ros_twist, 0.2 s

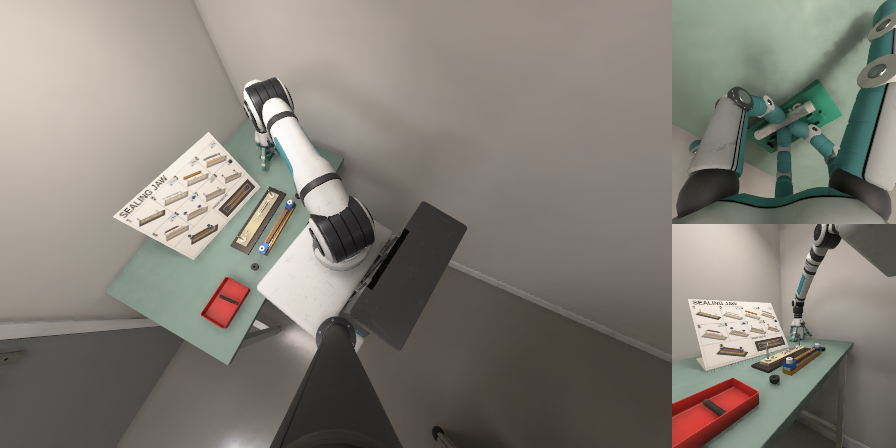R 672 -276 13, 0 0 -100, 99 11 0, 9, tips 0 -13 132, 111 -36 131, 7 10 132, -7 10 132, -112 -37 130. Base. Camera -23 140 927, 21 -29 -93, -81 -59 0

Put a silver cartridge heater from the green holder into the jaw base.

twist: {linear: {x: 0.000, y: 0.000, z: 0.000}, angular: {x: 0.00, y: 0.00, z: 0.00}}
gripper: {position: 0.000}
thumb: {thumb_x: 0.000, thumb_y: 0.012, thumb_z: -0.011}
index: {index_x: -0.016, index_y: 0.007, index_z: 0.013}
middle: {middle_x: -0.004, middle_y: -0.008, middle_z: -0.007}
ring: {ring_x: 0.002, ring_y: -0.007, ring_z: -0.006}
little: {little_x: 0.020, little_y: 0.011, little_z: 0.015}
cmd_vel: {linear: {x: 0.000, y: 0.000}, angular: {z: 0.00}}
